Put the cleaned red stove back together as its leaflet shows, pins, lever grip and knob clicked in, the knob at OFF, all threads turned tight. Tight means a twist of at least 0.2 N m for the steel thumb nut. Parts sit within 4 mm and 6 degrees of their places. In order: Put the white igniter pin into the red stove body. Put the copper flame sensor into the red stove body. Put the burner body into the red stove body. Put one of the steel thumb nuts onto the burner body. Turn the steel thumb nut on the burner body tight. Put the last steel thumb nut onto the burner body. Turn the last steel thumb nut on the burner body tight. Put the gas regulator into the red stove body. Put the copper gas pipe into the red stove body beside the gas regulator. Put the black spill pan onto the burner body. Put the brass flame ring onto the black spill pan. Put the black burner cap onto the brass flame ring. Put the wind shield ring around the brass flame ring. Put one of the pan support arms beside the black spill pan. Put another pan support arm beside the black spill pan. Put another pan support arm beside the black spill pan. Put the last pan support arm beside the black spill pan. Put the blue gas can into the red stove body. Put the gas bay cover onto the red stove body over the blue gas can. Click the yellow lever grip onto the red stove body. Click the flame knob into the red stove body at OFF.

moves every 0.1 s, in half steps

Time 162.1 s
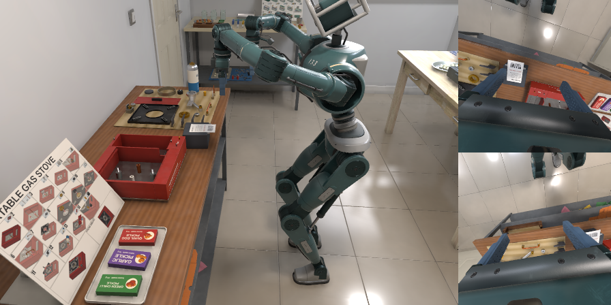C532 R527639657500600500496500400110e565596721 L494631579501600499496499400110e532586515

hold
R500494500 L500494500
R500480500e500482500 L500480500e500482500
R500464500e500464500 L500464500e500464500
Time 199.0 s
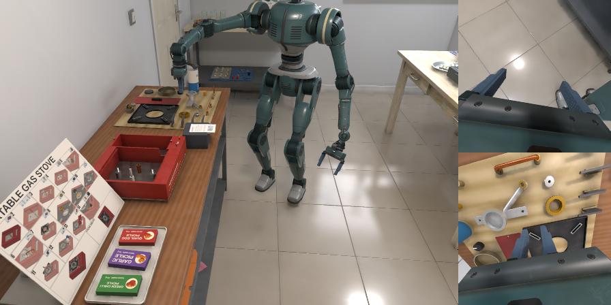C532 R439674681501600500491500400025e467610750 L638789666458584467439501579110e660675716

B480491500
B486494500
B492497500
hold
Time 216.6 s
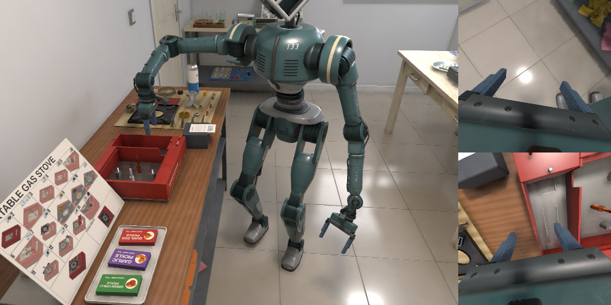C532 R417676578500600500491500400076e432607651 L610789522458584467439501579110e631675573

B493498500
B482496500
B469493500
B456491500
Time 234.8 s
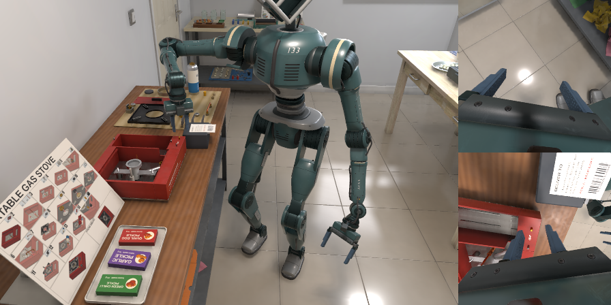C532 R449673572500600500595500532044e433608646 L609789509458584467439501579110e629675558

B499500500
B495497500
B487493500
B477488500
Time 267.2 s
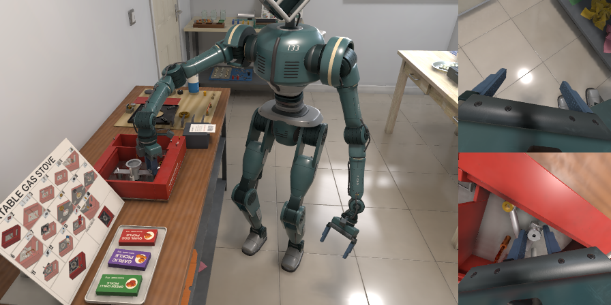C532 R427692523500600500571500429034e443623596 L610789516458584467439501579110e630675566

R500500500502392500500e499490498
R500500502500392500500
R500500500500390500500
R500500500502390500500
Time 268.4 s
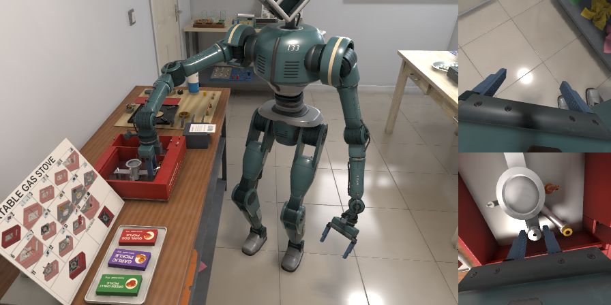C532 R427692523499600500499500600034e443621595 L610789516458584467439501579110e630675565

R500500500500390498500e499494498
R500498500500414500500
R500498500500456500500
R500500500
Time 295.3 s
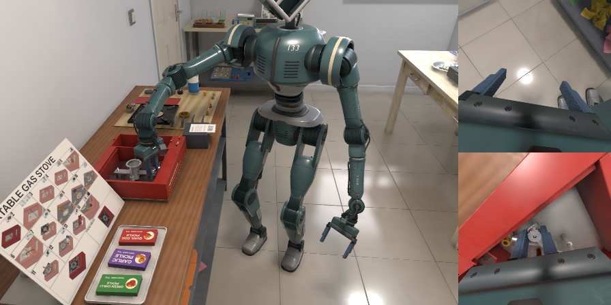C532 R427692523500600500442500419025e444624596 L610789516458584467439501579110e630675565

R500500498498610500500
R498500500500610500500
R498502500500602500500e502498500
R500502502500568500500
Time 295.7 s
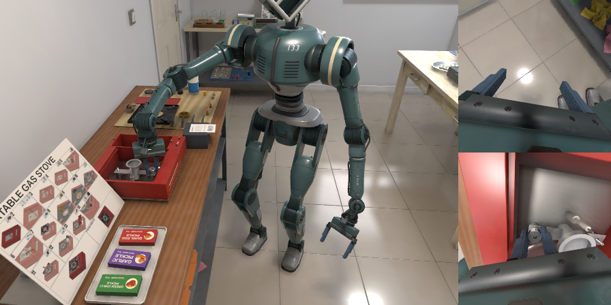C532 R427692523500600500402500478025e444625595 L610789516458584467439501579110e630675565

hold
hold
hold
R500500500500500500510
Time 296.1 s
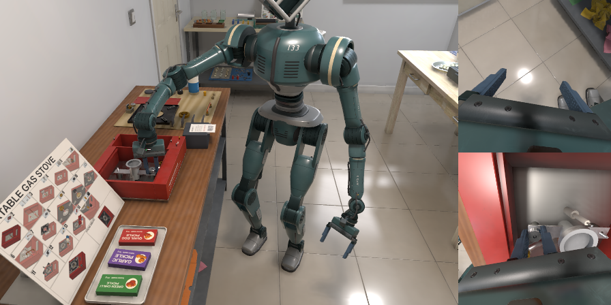C532 R427692523500600500402500483025e444625595 L610789516458584467439501579110e630675565

hold
hold
hold
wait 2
R500500500500458500500
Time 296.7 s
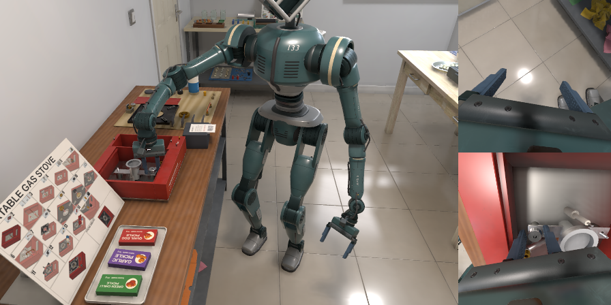C532 R427693523500600500402500480034e444625595 L610789516458584467439501579110e630675565

R500500500500416500500
R500500500500396500500
R500500500500394500500
R500500500500394500500
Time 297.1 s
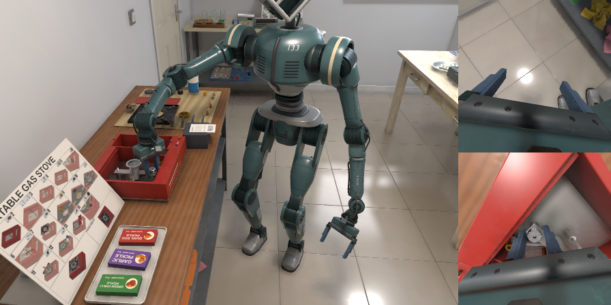C532 R427693523500600500441500419034e444625596 L610789516458584467439501579110e630675565

R500500500500394500500e496490499
R500500500502394500500
R500500500502394500500
R500500500500394500500
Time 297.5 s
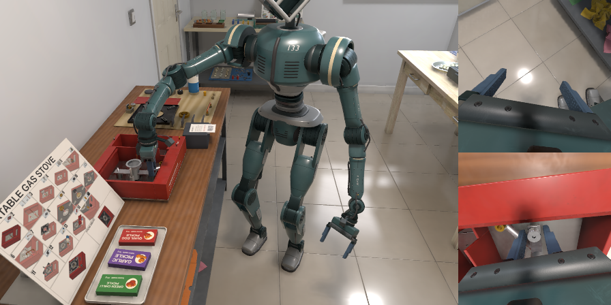C532 R427693523500600500514500401034e444623595 L610789516458584467439501579110e630675565

R500500500500400500500
R500500500500436500500
hold
R500500500500496500500
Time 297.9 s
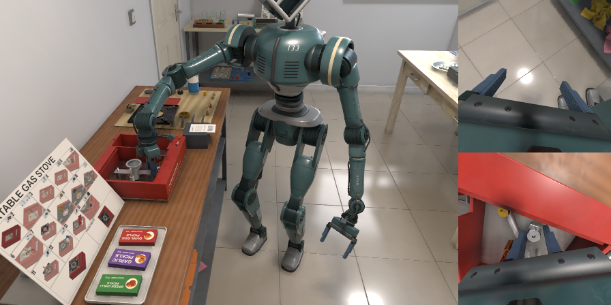C532 R427693523500600499550499413034e443623596 L610789516458584467439501579110e630675565

hold
hold
R500500500500500500466
hold
hold
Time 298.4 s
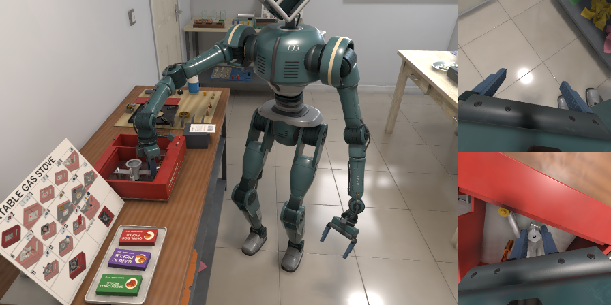C532 R427693523500600499550500413025e443624596 L610789516458584467439501579110e630675565

hold
R500500498500508500500
R500500498500544500500e501496496
R500500498500582500500
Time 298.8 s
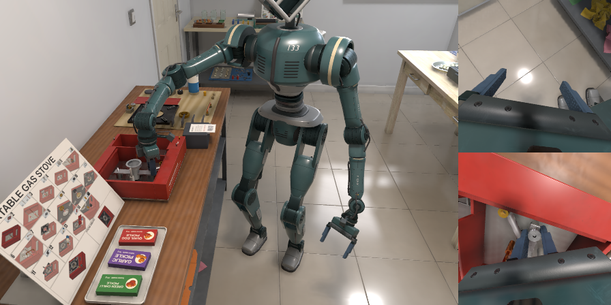C532 R427693523500600500540500408025e443623596 L610789516458584467439501579110e630675565

R502500499500604500500
R502500499498608500500
R501500496498610500500e500500498
R500500498498610500500
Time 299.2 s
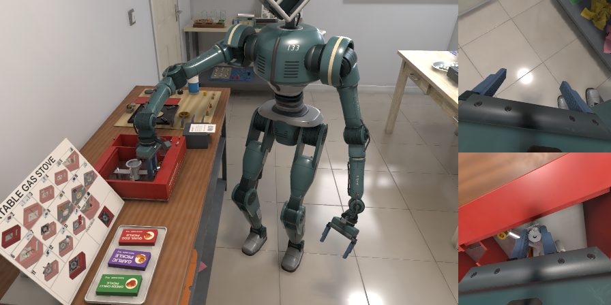C532 R427693523500600500467500406025e444624595 L610789516458584467439501579110e630675565

R500500498498608501500
R499500498498610501500
R498500500500610500500
R500500500500602500500
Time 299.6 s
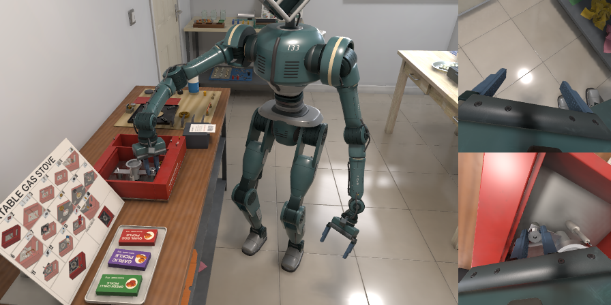C532 R427693523500600500411500455025e444625595 L610789516458584467439501579110e630675565

R500500500500568500500
hold
hold
hold
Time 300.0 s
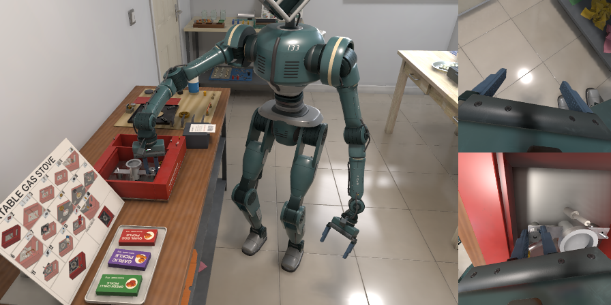C532 R427693523500600500402500483024e445626595 L610789516458584467439501579110e630675565

R500500500500504500500e497492503
R500500500500508500500
hold
hold
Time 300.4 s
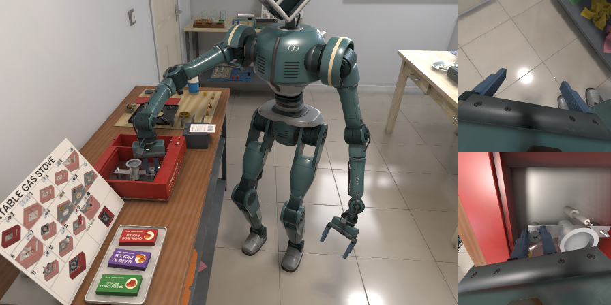C532 R427693523500600500401500486024e444625595 L610790516458584467439501579110e630675566

R500500500500508502500
R500500500500514502500
R500500500500516500500
R500500500500514500500
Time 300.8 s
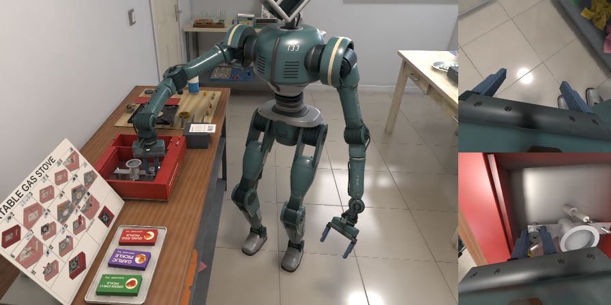C532 R427693523500600500400500492024e444625595 L610789516458584467439501579110e630675566

R500500500500510500500
hold
hold
R502500500500504500510
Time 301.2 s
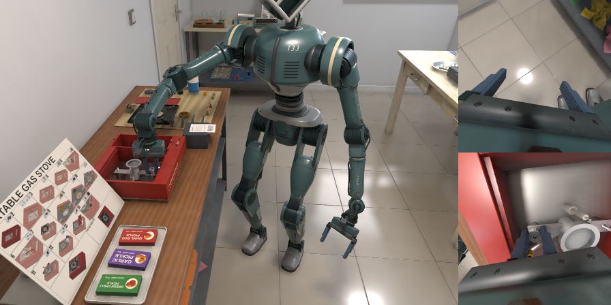C532 R427693523500600500400500495024e444625595 L610789516458584467439501579110e630675566

hold
hold
hold
hold
hold
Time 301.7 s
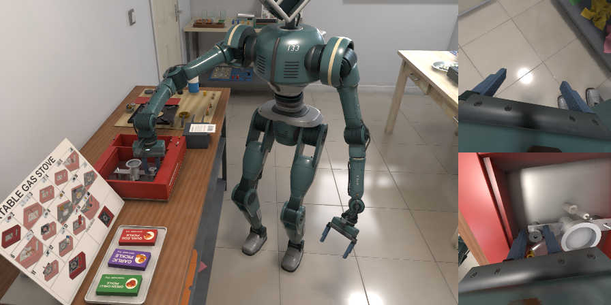C532 R427693523500600500400500497034e444625595 L610789516458584467439501579110e630675566

R498484500
R497466503
R491446512498494500500
R482438524500484500500
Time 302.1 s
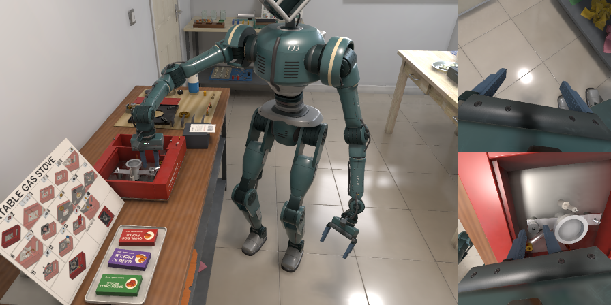C532 R426684525500600500400500493034e442623597 L610789516458584467439501579110e630675566

R467438542500474500500
R458448554500468500509
R454462561500466500500
R455472559500464500500
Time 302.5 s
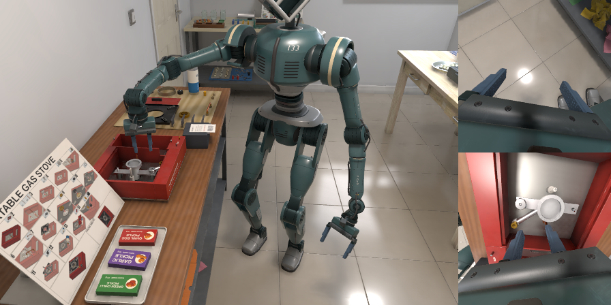C532 R417674536500600499404499471043e436618608 L610789516458584467439501579110e630675566

R455478559502462500500e482480549
R453482559502464499500e485478546
R453484559500464498500
R454486561500464500500
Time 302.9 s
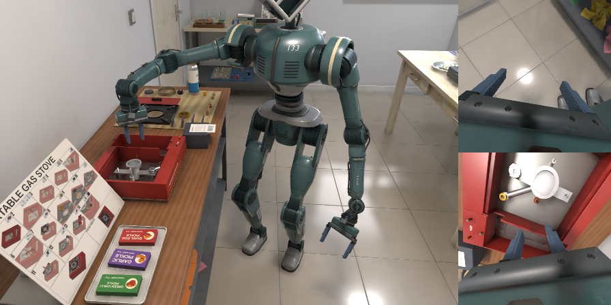C532 R407671548500600499416500446043e433615618 L610789516458584467439501579110e630675565

R455484559500464500500
R455486559502464500500
R453486559502464500500
R453484559500464500500
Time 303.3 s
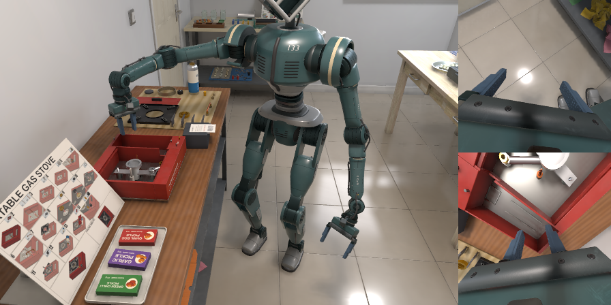C532 R397668560500600500433500426043e432613627 L610789516458584467439501579110e630675565

R453484559500464500500
R454484561500462500500
R455484559500462500500
R455484559500464500500
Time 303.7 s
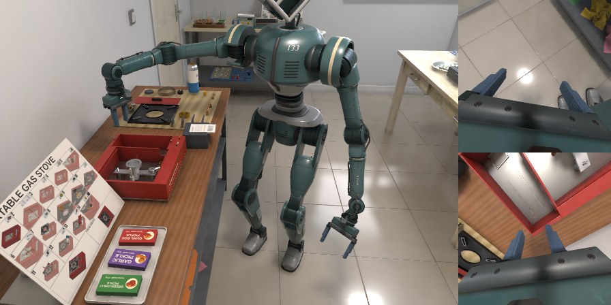C532 R388664573500600499455499411043e431611635 L610789516458584467439501579110e630675565

R455484559502464500500
R453484561502464500500
R453484559500464500500
R455486559500464500500
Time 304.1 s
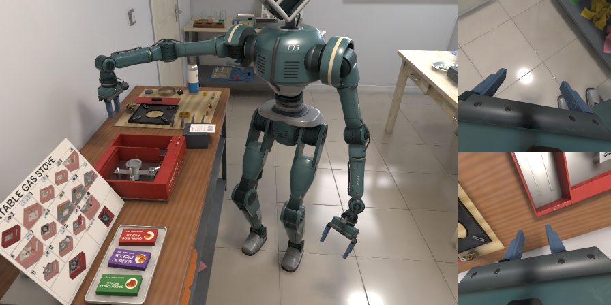C532 R378661585500600499479499402043e431609639 L610789516458584467439501579110e630675565

R458486556500466500500
R464488549502470500500e499488504
R477492527502482500500e500488500
hold
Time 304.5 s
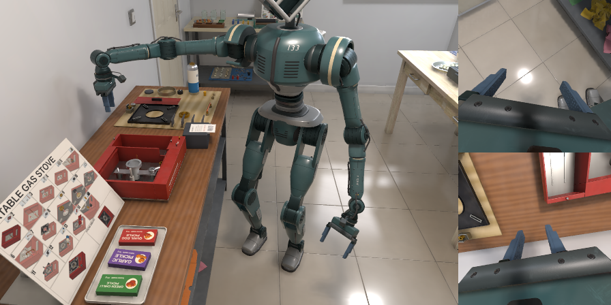C532 R371659593500600500497500400043e431607640 L610789516458584467439501579110e630675565

R500500500
R500500500500500500500
hold
hold
B499500500
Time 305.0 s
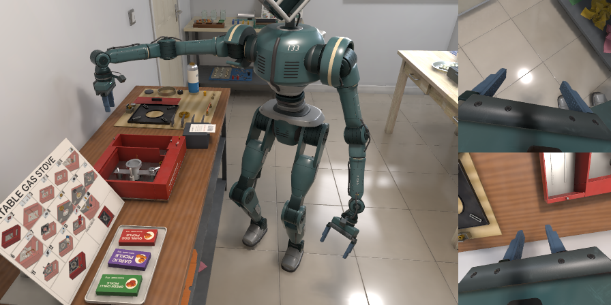C532 R371659593500600500497500400043e431607640 L610789516458584467439501579110e630675566

B493497500
B481491500
B467484500
B456478500
